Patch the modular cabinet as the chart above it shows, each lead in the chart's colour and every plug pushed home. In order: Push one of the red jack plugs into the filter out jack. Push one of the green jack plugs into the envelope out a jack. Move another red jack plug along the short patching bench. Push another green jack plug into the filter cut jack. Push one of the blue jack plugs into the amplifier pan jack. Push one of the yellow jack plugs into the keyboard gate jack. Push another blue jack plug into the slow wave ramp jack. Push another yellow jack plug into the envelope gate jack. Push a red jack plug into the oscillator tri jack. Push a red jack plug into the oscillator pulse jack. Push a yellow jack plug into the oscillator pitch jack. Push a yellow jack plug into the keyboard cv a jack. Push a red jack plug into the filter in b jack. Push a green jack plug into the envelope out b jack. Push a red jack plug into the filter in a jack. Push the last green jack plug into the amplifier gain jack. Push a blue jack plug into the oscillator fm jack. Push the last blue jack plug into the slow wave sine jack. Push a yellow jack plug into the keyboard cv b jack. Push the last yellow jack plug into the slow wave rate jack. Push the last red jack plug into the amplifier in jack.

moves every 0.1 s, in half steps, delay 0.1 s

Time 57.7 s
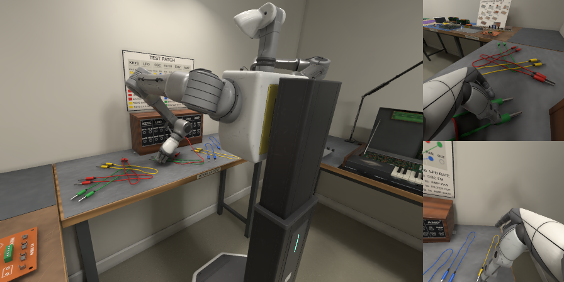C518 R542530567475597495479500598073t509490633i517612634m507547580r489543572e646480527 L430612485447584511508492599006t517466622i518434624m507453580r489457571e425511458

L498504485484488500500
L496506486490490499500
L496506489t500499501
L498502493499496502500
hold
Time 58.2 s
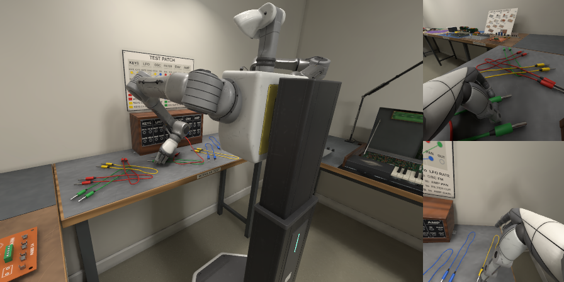C518 R542530567475597495479500598073t509490633i517612634m507547580r489543572e646480528 L430613481447585500500500600005t517465622i518434624m507453580r489457571e425514458

hold
hold
Lt500500499
hold
hold
hold
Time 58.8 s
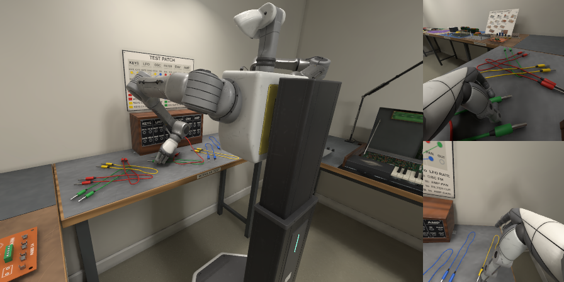C518 R542530567475597495479500598073t509490633i517612634m507547580r489543572e646480527 L430613481447584499499500600005t517464622i518434624m507453580r489457571e425515459

hold
hold
hold
hold
hold
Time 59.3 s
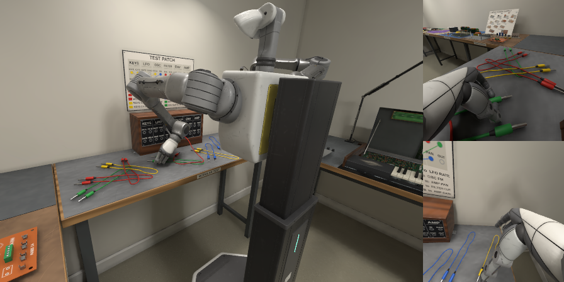C518 R542530567475597495479500598073t509490633i517612634m507547580r489543572e646480527 L430613481446584499499500600005t517465622i518434624m507453580r489457571e425515459

hold
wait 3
L503498497t500499500i500501500
L505496497t501496500i501505500
hold
L503496497t501496500i501505500
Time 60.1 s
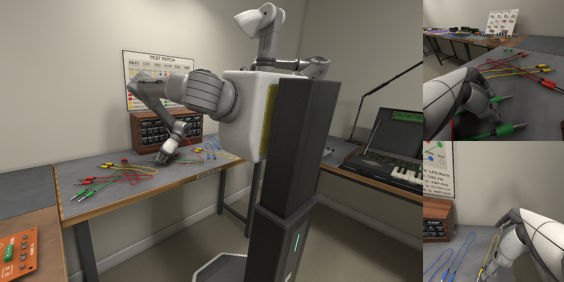C518 R542530567475597495479500598073t509490633i517612634m507547580r489543572e646480527 L430613481446584500499500600002t517463622i519436624m507453580r489457571e425514459

L501494498t500495498i500505497m500500499
L500488497t502485494i503515491m500500497r500500497
L501476498t503475488i505523484m500500496
L506462500500502500500t503473487i505524484r500500497
L516446509498504499500t503473487i504525484m500500497r500500497
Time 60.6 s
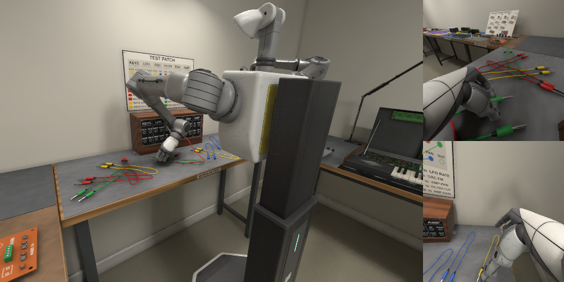C518 R542530567475597495479500598073t509490633i517612634m507547580r489543572e646480527 L431609482446584500499500600000t518461622i520438623m507453577r489457569e425513459

L531434519497508500500t503473487m500500497r500500497
L552432535494520500500t502478490i504521488m500500497r500500497
L569434552492532501500t502478490i504520488m500500497r500499497
L579444561489542501500t503476488i505522486m500500497r500499497
L584456568487548502500t502479491i504519489m500500497r500499497e602458565
